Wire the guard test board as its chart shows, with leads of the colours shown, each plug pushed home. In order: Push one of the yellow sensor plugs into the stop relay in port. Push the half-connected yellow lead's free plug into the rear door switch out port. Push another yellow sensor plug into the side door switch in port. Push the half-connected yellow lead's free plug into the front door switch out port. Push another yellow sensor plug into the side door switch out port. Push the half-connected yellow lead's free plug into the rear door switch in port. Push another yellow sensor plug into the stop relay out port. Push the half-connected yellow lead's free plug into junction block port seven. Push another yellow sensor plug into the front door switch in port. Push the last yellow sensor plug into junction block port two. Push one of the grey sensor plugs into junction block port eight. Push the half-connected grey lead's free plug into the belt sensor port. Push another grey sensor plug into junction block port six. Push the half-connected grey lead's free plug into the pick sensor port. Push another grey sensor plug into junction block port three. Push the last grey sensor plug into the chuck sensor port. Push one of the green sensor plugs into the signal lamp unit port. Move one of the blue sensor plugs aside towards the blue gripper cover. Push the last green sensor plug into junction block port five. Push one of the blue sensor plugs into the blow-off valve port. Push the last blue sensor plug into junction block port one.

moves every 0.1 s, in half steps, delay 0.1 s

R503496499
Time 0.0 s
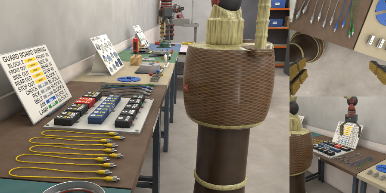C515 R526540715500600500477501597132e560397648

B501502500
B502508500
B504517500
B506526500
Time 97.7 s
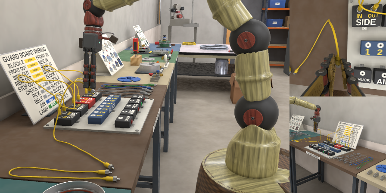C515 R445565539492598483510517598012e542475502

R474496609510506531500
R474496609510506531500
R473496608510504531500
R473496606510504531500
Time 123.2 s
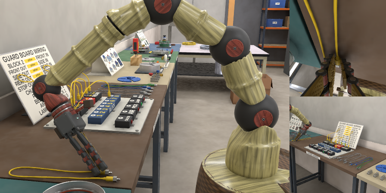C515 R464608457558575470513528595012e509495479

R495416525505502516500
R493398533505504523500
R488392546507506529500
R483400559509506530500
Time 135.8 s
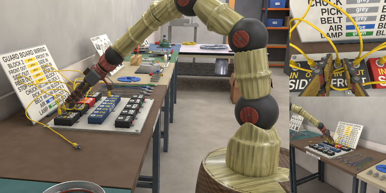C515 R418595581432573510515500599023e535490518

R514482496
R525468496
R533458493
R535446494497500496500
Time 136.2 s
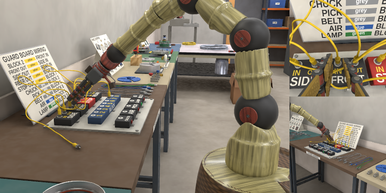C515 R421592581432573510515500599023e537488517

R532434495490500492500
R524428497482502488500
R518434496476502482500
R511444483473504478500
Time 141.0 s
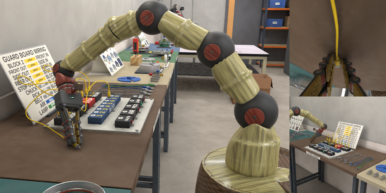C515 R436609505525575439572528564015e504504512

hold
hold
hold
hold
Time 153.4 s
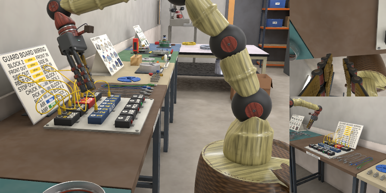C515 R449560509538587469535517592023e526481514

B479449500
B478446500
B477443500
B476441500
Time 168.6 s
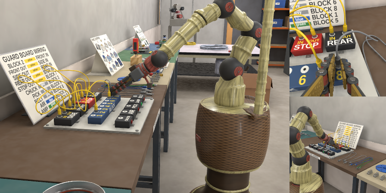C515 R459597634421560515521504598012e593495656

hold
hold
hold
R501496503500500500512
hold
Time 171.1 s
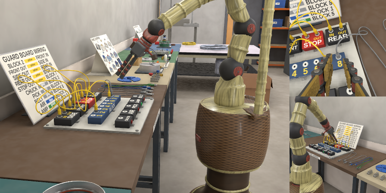C515 R469575634443582510530510595024e597471658

R519490531483504472500
R521496537482502470500
R523504540482500467500
R523508542479498463500
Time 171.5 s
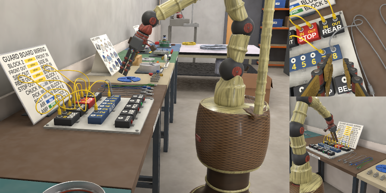C515 R472573639459591502534514593024e595469659

R522514544479496463500
R522516544478494465500
R523518542480492466500
R521518541480490466500
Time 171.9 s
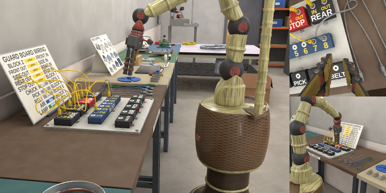C515 R477575647483598487535519592024e587470661

R519520540481488464500
R519520540483486465500
R520522538484486466500
R519524536484484466500
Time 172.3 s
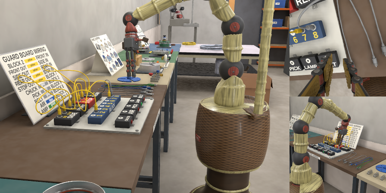C515 R480579655508596473533523592024e572474666

R519528531484482466500
R517530528487480465500
R514536524487480465500
R512542516489480466500
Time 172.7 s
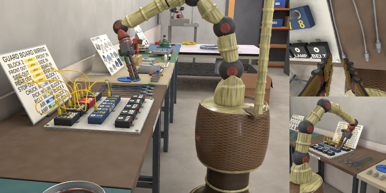C515 R484585661534587465527526593024e556481671

R508548507490484472500
R504550497494490481500
R504538493498494492500
R506518494
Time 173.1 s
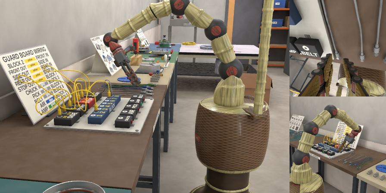C515 R485595663554576464522528593024e541493674

R504500497
hold
hold
hold
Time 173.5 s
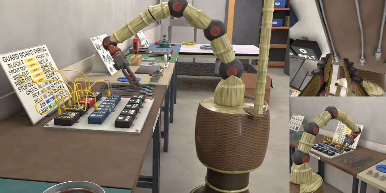C515 R485597663555576465521528594024e539494674

hold
R502496496
R503496495
hold
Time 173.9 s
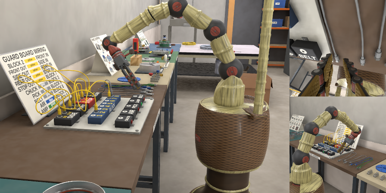C515 R485597662555576465521528594024e539494674

hold
hold
R516498493506498501500
R529498484512496502500
R547498473519492506500
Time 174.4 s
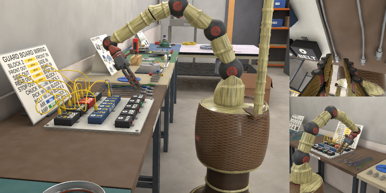C515 R487598661555577467521526594024e540493673

R556500469525490509500
R562506466527488508500
R559512468527488508500
R539520478524490506500
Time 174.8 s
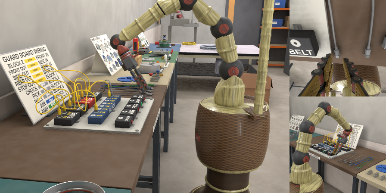C515 R498599655552584485513510599024e550486665

R520524488518492505500
R506524497
R502518501
R501512503500500500500
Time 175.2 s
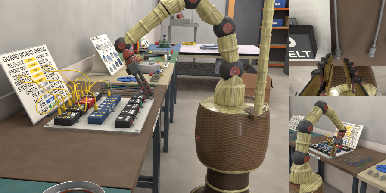C515 R502604653550586496508500600024e554484660

R504506502
R504502505
R505502512
R505502516
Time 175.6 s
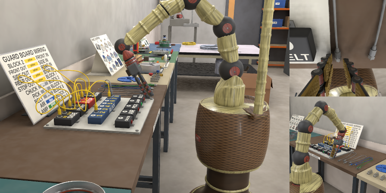C515 R501605653550587496508500600024e553485660

R505502516
R505502516
R504498514
R502496508
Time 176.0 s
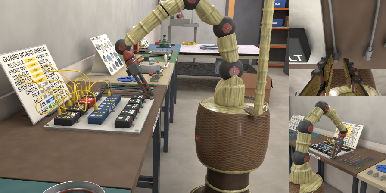C515 R502606656550586496508500600024e553485661

hold
hold
hold
hold
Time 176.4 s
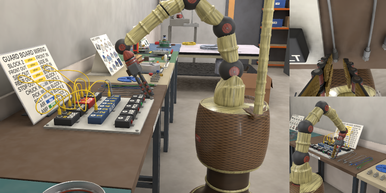C515 R502606657550586496508500600024e553485661

hold
hold
hold
hold
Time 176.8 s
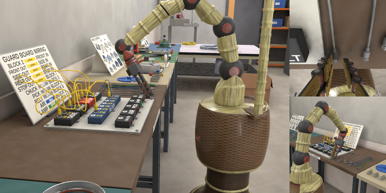C515 R502606657550586497508500600024e553485661

R499498502490500497500
R494500503481498494500
R488504505472498489500
R485506506468498487500
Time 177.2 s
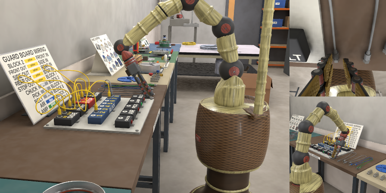C515 R501606657553584490507508599024e551486663

R488506505470498488500
R493504505475500491500
R499506502485500494500
R501508498
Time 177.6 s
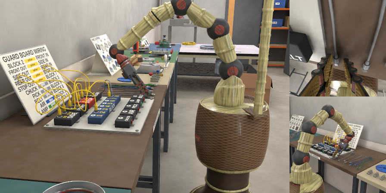C515 R498607658559576474508527596024e543492668

hold
hold
hold
hold
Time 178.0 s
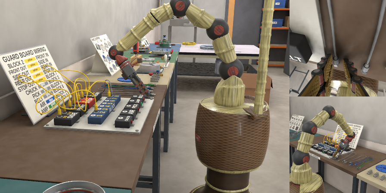C515 R498608658560576474508527596024e541493669

hold
R502502496
hold
hold
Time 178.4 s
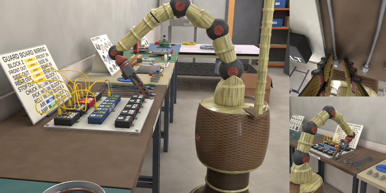C515 R498608658560575474508527596024e541493669

hold
hold
R504498497
R505496498
R505500498
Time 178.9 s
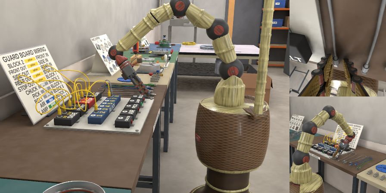C515 R498608658560575474508527596024e541493669

R505502498
hold
R504502497500500500476
hold
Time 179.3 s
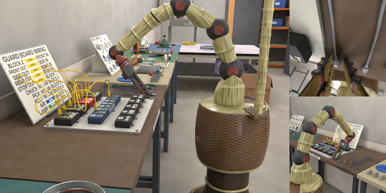C515 R498608658560576474508527596024e542493669

hold
hold
hold
hold
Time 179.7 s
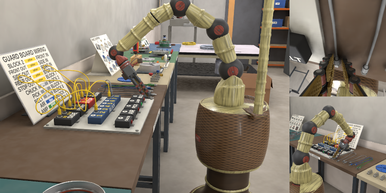C515 R498608658560575474508528596015e541493669

hold
hold
hold
hold
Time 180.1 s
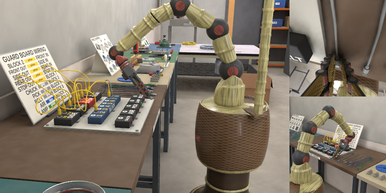C515 R498608657560575473508528596012e542493669

R504476500503504504500
R504454497506506510500
R504442497506512522500
R506448497509516530500
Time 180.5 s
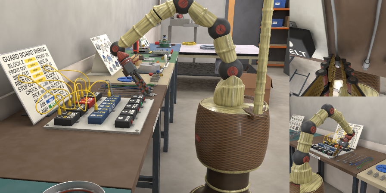C515 R498603657555579473509526596012e546490668

R506454497511520534500
R505456496513520535500
R503458495514518533500
R504458493514516533500
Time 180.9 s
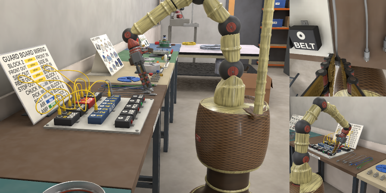C515 R499594656531591474517522596012e565478667

R503458490516516534500
R503458490515516535500
R501458487515514535500
R499460486516512536500
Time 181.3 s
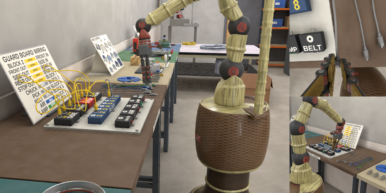C515 R500587654506598482523516596012e586471664

R494462481517510535500
R494464478517508535500
R491470475516506536500
R489474474518504537500
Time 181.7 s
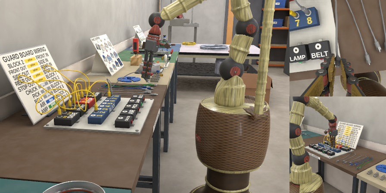C515 R498580650480598495526510596012e605468662

R486480472516500536500
R483486472515498535500
R485492473512498532500
R487494474511496529500
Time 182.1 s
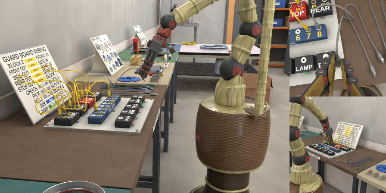C515 R495576644456589507525505597012e616469664

R489498478510496528500
R488502480509496525500
R489504483507494524500
R490506485507494524500
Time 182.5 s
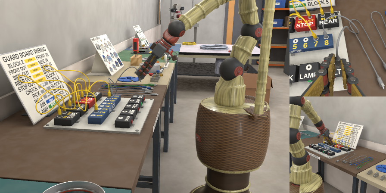C515 R492577639440579511522502598012e619472666

R492508486507494524500
R493512487507494524500
R492520489505494523500
R492528489504494523500
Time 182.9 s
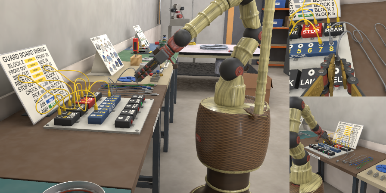C515 R490580635427567512517501599012e621478668

R495542493503496515500e489540496
R499550497
R499536502
hold
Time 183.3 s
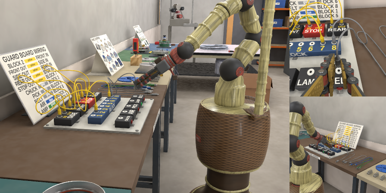C515 R489589633421560512515500599012e619486667

hold
hold
hold
hold
R502498505
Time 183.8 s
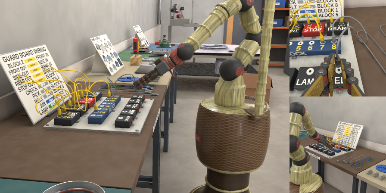C515 R489589633421561511514500599012e619487667

hold
R502498505
hold
hold
hold
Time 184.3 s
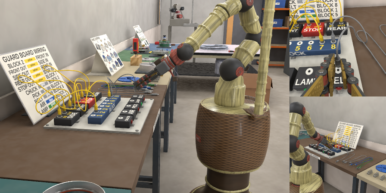C515 R489589634421561511515500599012e619487667

R502508501499500502500
R502518501
R502520501
R502514501
R501510503
